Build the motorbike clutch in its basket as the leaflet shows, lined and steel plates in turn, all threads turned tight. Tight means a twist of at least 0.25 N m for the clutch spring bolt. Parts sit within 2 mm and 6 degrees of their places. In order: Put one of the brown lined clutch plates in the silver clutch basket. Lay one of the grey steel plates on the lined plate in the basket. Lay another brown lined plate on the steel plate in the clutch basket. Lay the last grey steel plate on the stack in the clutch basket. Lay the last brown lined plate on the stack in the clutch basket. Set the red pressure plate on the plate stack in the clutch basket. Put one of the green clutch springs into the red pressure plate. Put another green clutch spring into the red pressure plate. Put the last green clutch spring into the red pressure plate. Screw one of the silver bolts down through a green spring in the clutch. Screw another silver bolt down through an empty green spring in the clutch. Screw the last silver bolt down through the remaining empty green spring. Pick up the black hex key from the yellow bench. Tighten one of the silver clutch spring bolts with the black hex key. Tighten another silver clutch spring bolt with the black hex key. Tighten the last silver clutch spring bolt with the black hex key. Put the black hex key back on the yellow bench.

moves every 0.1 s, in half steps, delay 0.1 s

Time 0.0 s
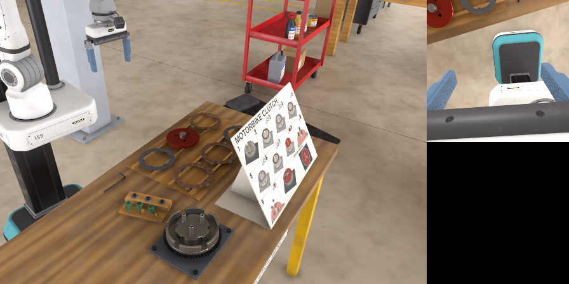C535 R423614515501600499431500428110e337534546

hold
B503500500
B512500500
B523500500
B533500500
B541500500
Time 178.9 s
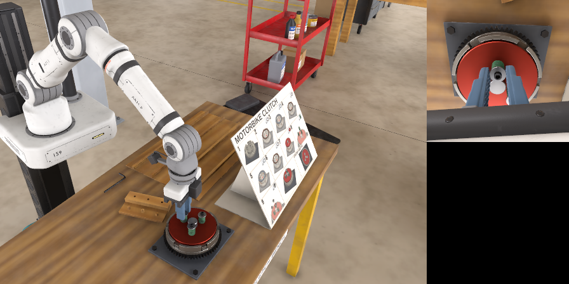C535 R484677419500600500546500589020e421574471

R500500500500500500510
R500500500500500500509
hold
hold
R498500499500498500500
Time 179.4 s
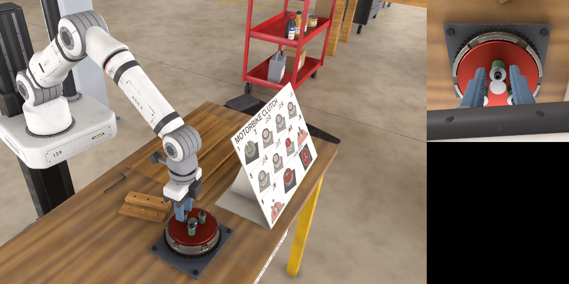C535 R484677419500600500546500589029e421574471

R498500499500466500500
R500500500500424500500
R499498502500398500500
R499498502501392498500
R500498500501390498500
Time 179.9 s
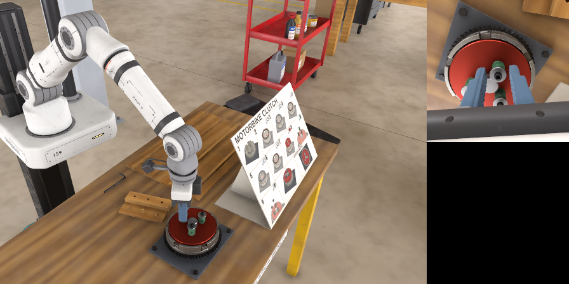C535 R484677419500600500483500599029e421574471

R500500500501390498500
R500500500501392498500
R500500500501392498500
R500500500500392500500
R500500500500390500500
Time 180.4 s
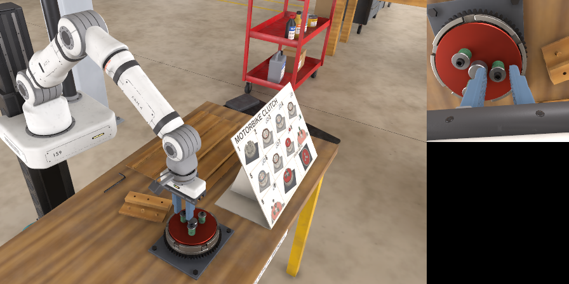C535 R484677419500600500409500541029e421574471

R500500500501390498500
R500498500501392498500
R499498502500392500500
R499500502500394500471
R500500500500426500500
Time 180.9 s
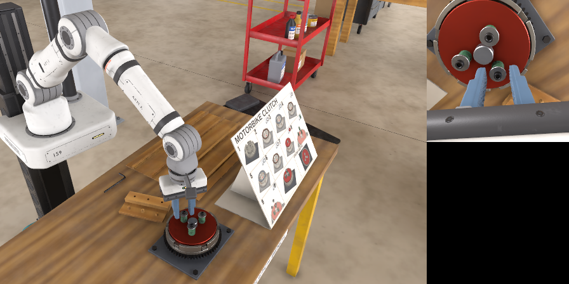C535 R484677419500600500415500447027e421574471

R498500499500468500500
hold
R500500500500504500500
R500500500500536500500
R500500500500576500500
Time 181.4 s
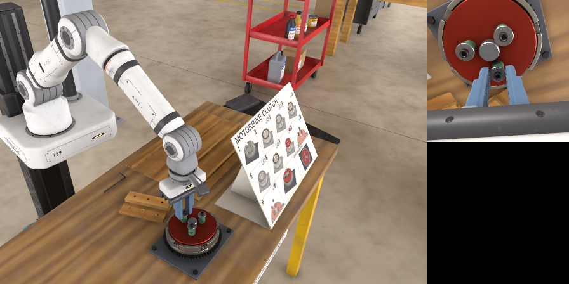C535 R484677419500600500418500443020e421574471

R498500499499602502500
R498500499499608502500
R498500499499608502500
R498500499499608502500
R498500499499608502500
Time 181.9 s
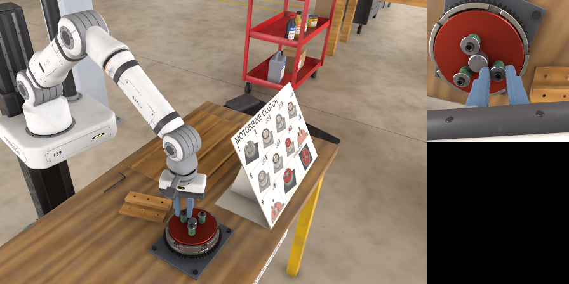C535 R484677419500600500406500533020e421574471

R498500499499608502500
R498500499499608502500
R498500499499608502500
R498500499499608502500
R498500499501608503500
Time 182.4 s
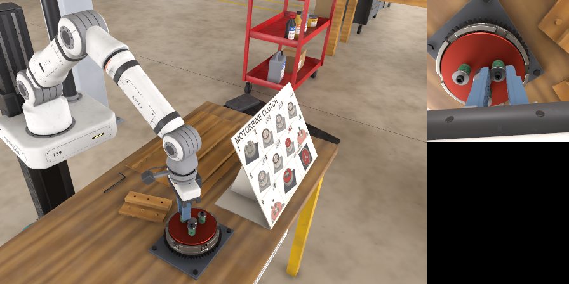C535 R484677419500600500475500597020e421574471

R498500499502608501500
R498500499500606500500
R497500501499574502500
R497500501499532502500
hold
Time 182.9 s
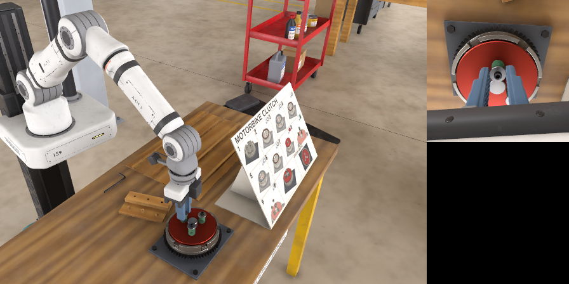C535 R484677419500600500544500590020e421574471

hold
R497500501500500500510
R497500501500500500509
hold
hold
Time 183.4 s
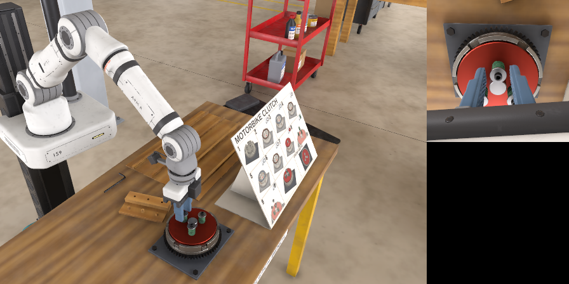C535 R484677419500600500545500589030e421574471

R499490502500498500500
R492470508500494500500
R477458525500482500496
R447466556500460500500
R421480582500442500500
R408490596500434500500
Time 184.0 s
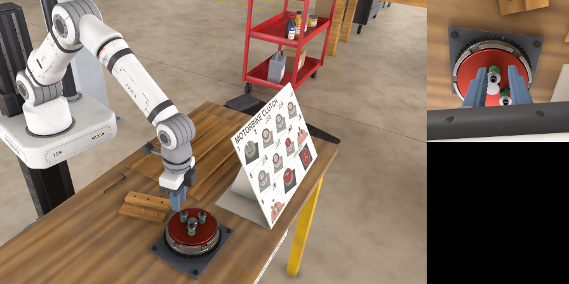C535 R477671427500600500526500597026e413562479

R408496598500432500500
R408500598502432501500
R408500598502432501500
R408500598502432501500
R408504598500432500500
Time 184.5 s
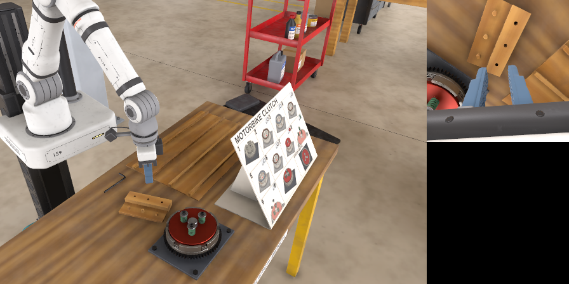C535 R453670452501600500466500594026e397546494

R407512596500432500500
R413530590502436501500
R425554577501446503500
R444570557501460503500
R469568533502476501500
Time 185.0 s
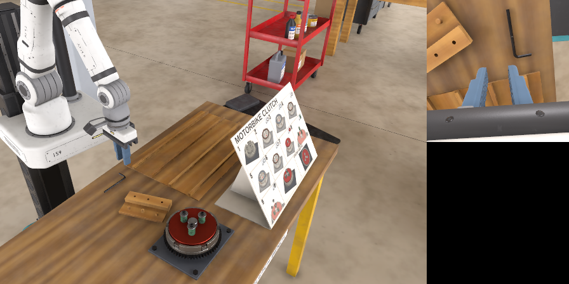C535 R431678475500600499421500562026e391541502

R488550513
R497526503
hold
hold
hold
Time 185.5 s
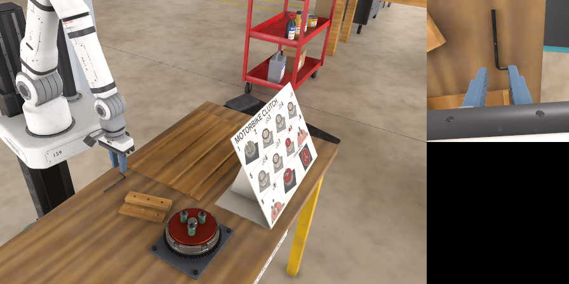C535 R429687478500600500417500556026e396544499

hold
R502526496500502500500
R500550496500504500500
R500556496500504500500
R499544497
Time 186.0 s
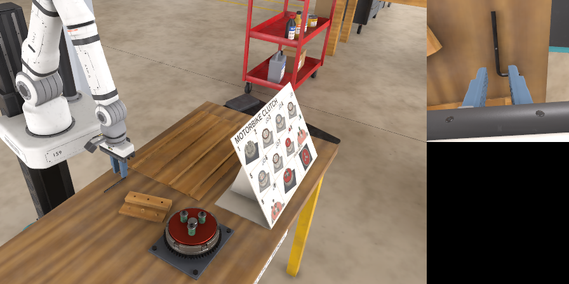C535 R429695477500600500418500558026e403549494

R498524499500502500500
hold
hold
hold
R500502500500500500490
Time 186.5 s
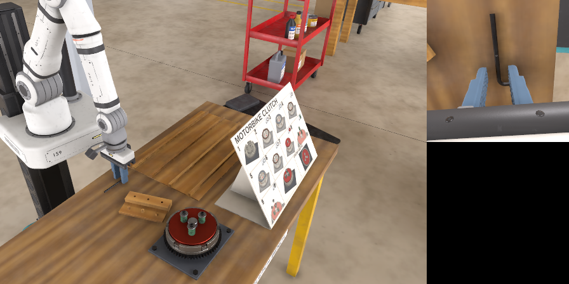C535 R429698477500600500419500559026e406551492

R500504500
R500506500
R500506500
hold
R500504500
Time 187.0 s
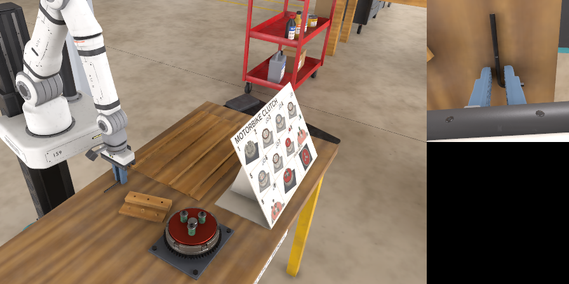C535 R429700477500600500419500559016e407552491

R500504500
R500504500
R500500500500500500484
hold
hold
hold
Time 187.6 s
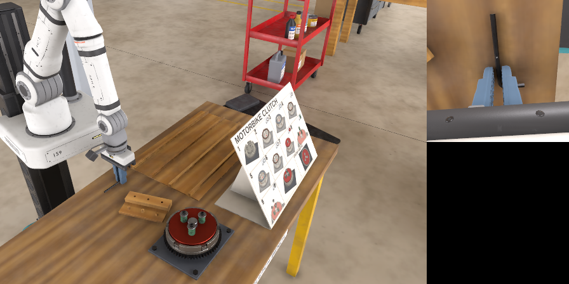C535 R429700477500600500419500559006e407552491

hold
hold
R500476500
R500448500
R504418495500496500500
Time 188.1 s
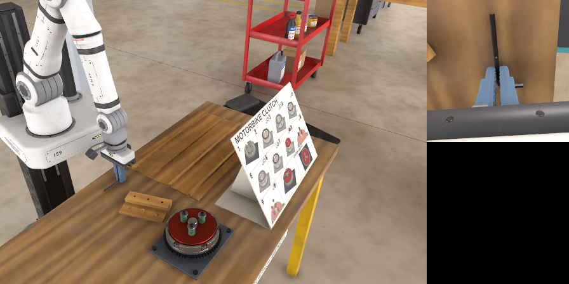C535 R429695477500600500419500559005e403548494

R512402487500492500500
R528398468500482500500
R544406451500472500500
R561430432502462501500
R575458418502454501500
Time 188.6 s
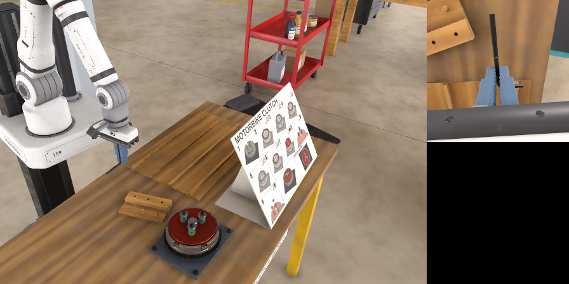C535 R437671467500600500409500542005e389541501

R580482410500448500500
R584496407498446499500
R581502408499446497500
R583504409501446498500
R581506408501446498500
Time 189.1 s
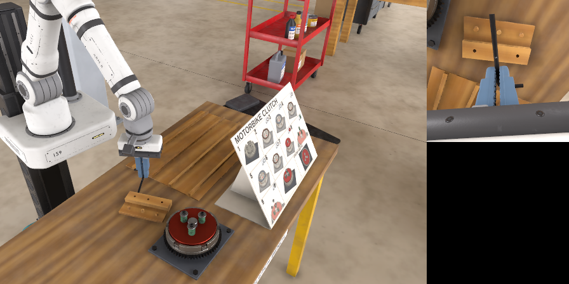C535 R458669443500600501400500495005e403551488

R580512410498446499500
R576526416499450497500
R565540427499458497500
R542546450499472497500
R521544476498486499500
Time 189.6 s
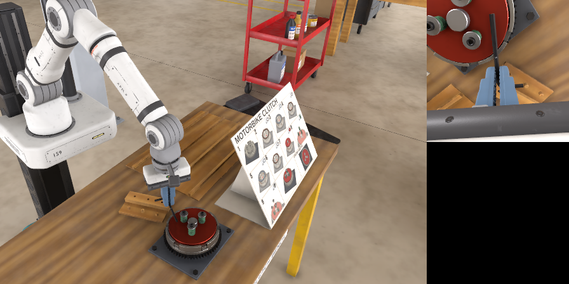C535 R475677423500600501410500456005e416567474

R507530494
R502516501
R499506502
hold
hold
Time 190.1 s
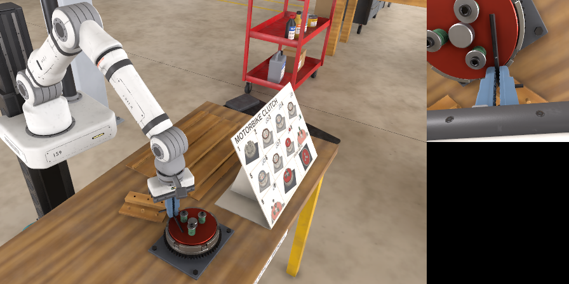C535 R476681423500600500411500455005e418570473

hold
R500502500
R501506503
R501508503
R499506502
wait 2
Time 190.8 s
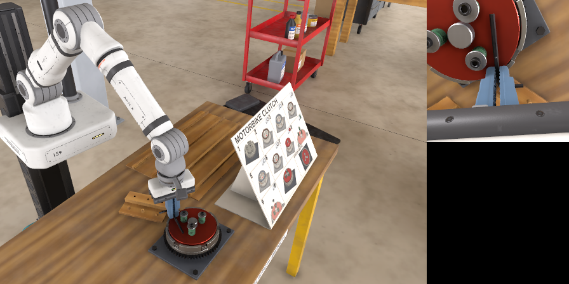C535 R476682423500600500411500455005e418570472

R500500500500500500510
R500500500500500500507
hold
hold
hold
hold
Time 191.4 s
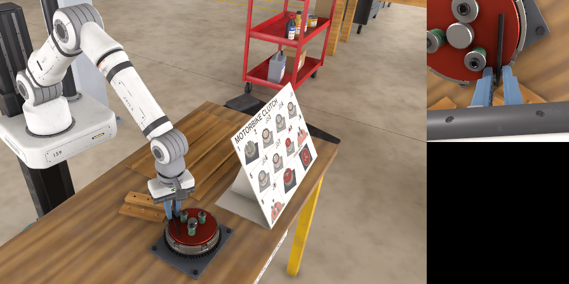C535 R476683423500600500411500455012e418570472

hold
hold
R500500500500500500488
hold
hold
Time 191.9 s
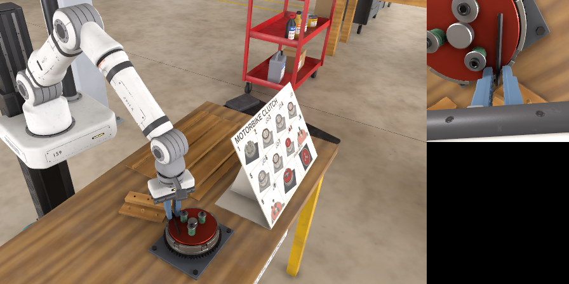C535 R476683423500600500411500455012e418571472

R500498500
hold
hold
hold
hold
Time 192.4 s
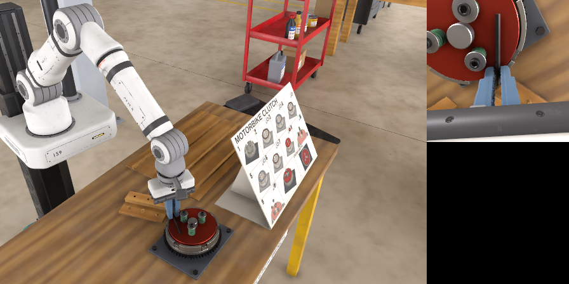C535 R477682423500600500411500455005e418570472

hold
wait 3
R500478500
R500454500
R500430500
R503422499500492500500
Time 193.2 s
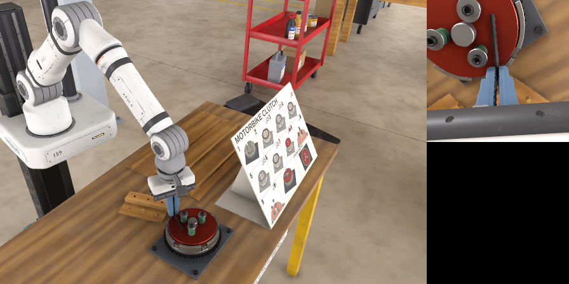C535 R476676423500600500411500455004e416567474

R513422495500454500500
R528432490500412500500
R545458475501390498500
R555482460501386498500
R558498453501386498500
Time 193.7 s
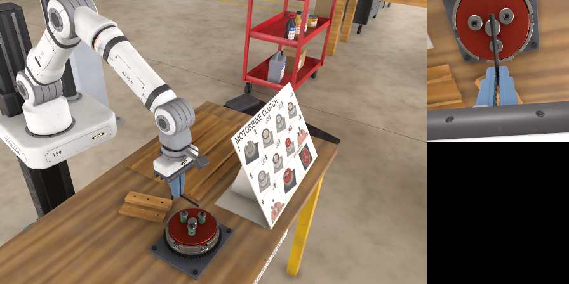C535 R483660419500600500454500411004e418569474

R553500455500386500500
R539500468499386497500
R525500480499394497500
R510500491501432498500
R503500497500474500500
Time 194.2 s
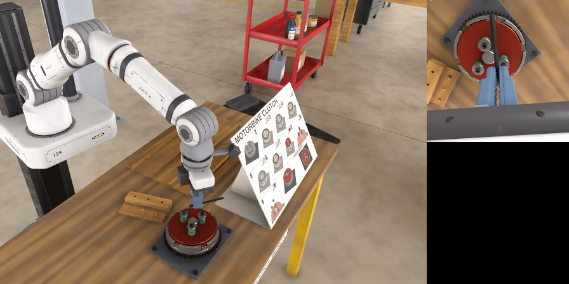C535 R494660411500600500548500412004e424580468

hold
hold
R499514502500502500500
R501528503500504500500
R502528501500504500500
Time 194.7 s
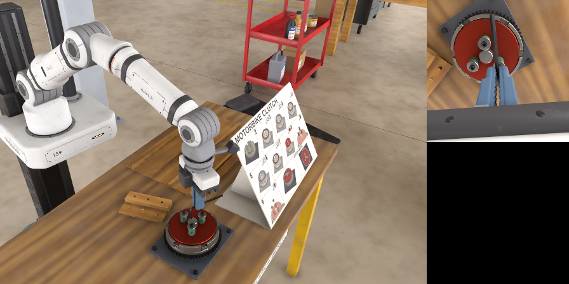C535 R494662411500600500551501414004e425581468

R502516501500504500500
R500510500
R500508500500504500500
R500506500500506500500
R500506500500508500500
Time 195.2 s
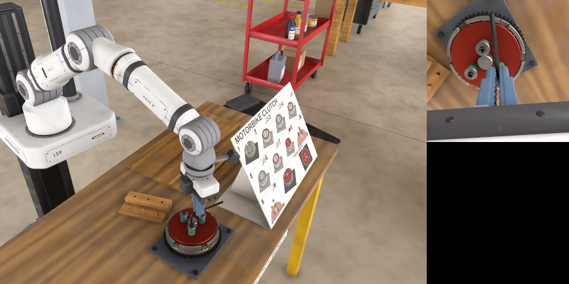C535 R494666411500600501548501412004e426582468

R501506498500512500500
R502506496500518500500
R502504494500530500500
R503502493500546500500
R502502490500564500500
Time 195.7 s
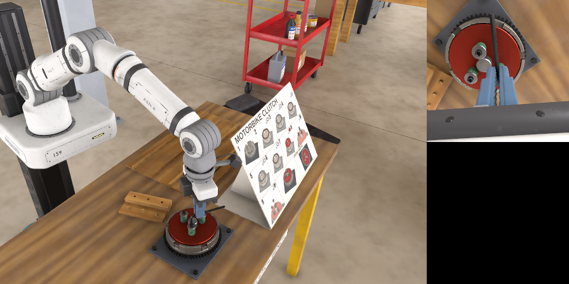C535 R495667410500600500531501405004e426584467

R501502487500576500500
R499502487500582500500
R499502487500582500500
R497502486499584502500
R495502487499584502500
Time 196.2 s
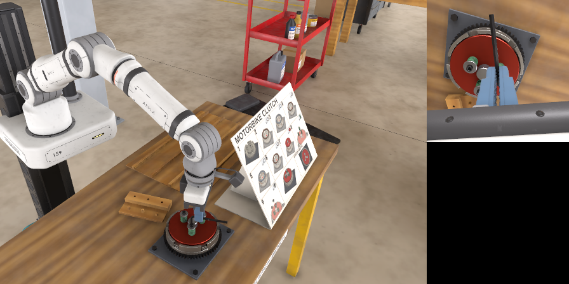C535 R495667406500600501465501406004e426587465

R492502488500584500500
R491500490500584500500
R490500492499584502500
R490500494499580502500
R493500495500558500500
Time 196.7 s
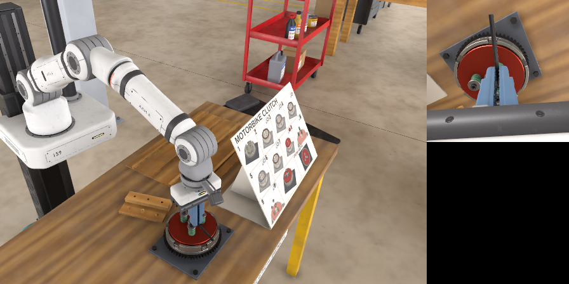C535 R492668403500600501411500455004e425586463

R496500498500532500500
R498500499500520500500
R500500500500518500500
R500500500500518500500
R500500500500516500500
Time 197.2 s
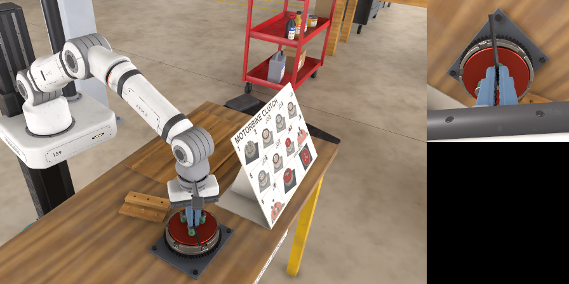C535 R491668403500600501402500479004e424586463

R500500500500516500500
R500500500500518500500
R500500500500518500500
R500500500500518500500
R500500500500516500500
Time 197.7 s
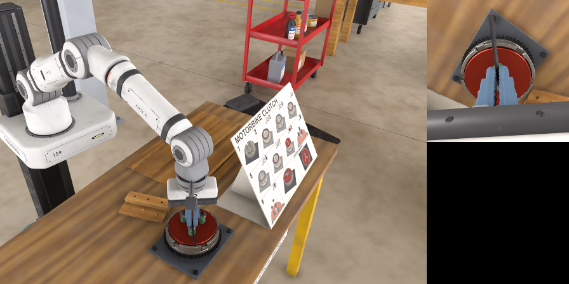C535 R490668403500600500400500491004e424585463

R500500500500516500500
R500500500501518498500
R498500499501518498500
R500500500500518500500
R500500500500518500500
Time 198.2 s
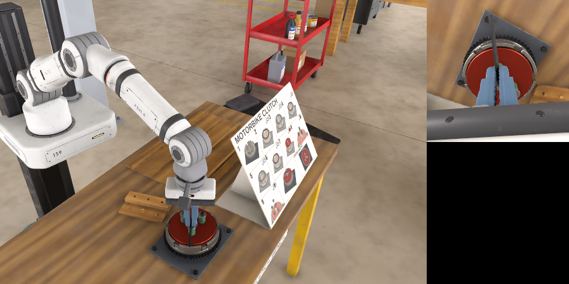C535 R490668403500600501400500504004e424585463

R500500500500518500500
R500500500500518500500
R500500500500518500500
R500500500500518500500
R500500500499518497500
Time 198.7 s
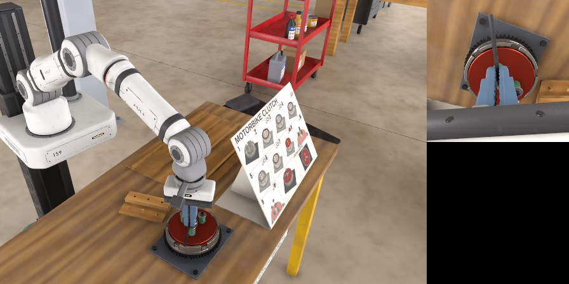C535 R489668403499600501402499517004e423584463

R500500500499516497500
R500500500500518500500
R498500499500520500500
R497500501500530500500
R496500500500538500500
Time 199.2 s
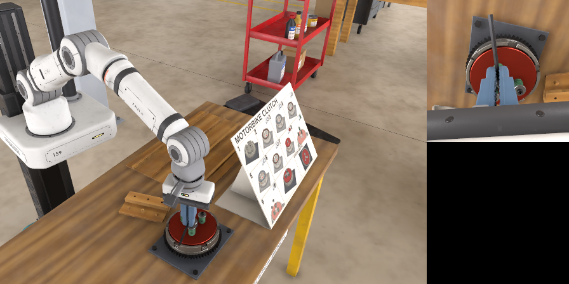C535 R488668403500600500405500531004e423583464

R497500501500534500500
R498500499500524500500
R500500500500520500500
R500500500500518500500
R500500500498518499500
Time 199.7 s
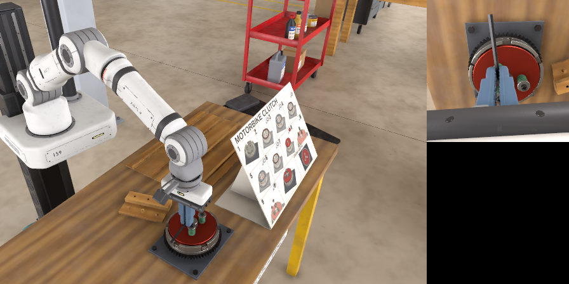C535 R487668403499600501414499551004e422582464

R500500500498518499500
R500500500500498500500
hold
hold
R500500500500504500500
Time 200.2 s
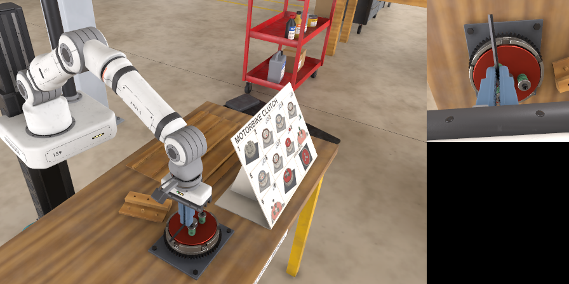C535 R487668403499600500415499552004e422582464

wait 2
R500500500500518500500
R499500502500534500500
R497500503500534500500
R497500503500526500500
hold
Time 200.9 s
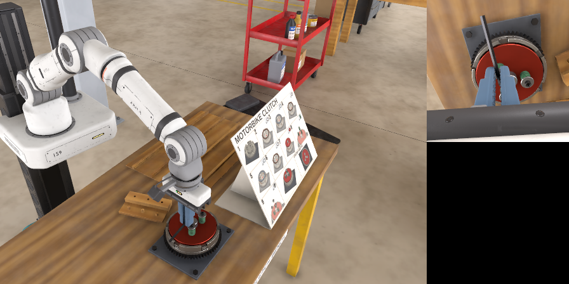C535 R487668404500600500424500565007e422581464

hold
R503500499500466500500
R509500495500430500500
R510500496500444500500
R506500496
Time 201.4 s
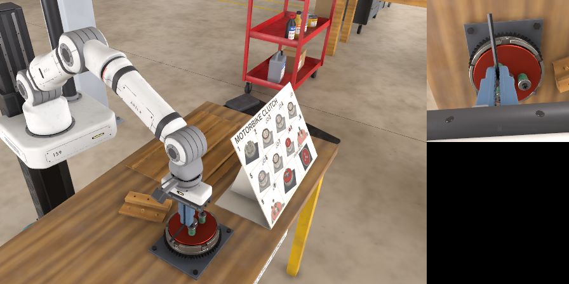C535 R488668403500600500409500541004e423583464

R503496499
R503490499
R503484499499500497500
R503482499499492497500
R507484499500452500500
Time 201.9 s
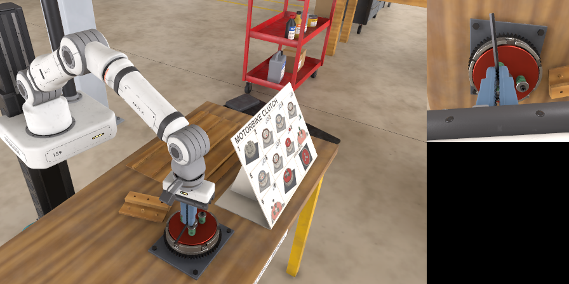C535 R489666403500600500407500537004e423582464

R517486501500410500500
R523486507500388500500
R526484515501384498500
R527484524501384498500
R528488531501386498500
